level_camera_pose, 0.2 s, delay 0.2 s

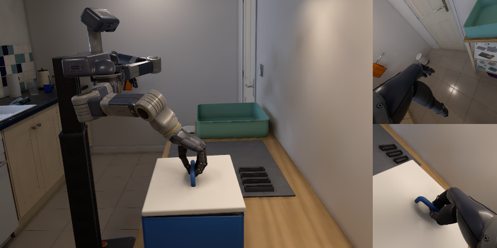R 1 396 914, -2 100 0, 99 2 12, 0, tips 16 42 123, 22 53 125, 5 48 125, -12 52 120, -26 54 109. L -396 339 2217, 0 100 0, -59 0 -81, 96, tips 15 12 123, 21 -106 124, 4 -106 125, -13 -107 122, -28 -104 102. Base. Camera 612, -1 27 96, 100 4 0
R500599478498600500599502512000t500500500i500500500m500500500r500500500l500500500 L401585804500600500441500419096t500500500i500500500m500500500r500500500l500500500 B500500500

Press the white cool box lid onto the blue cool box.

R500600478498600500599502512000t500523490i498486494m500498499r500499500l500497499
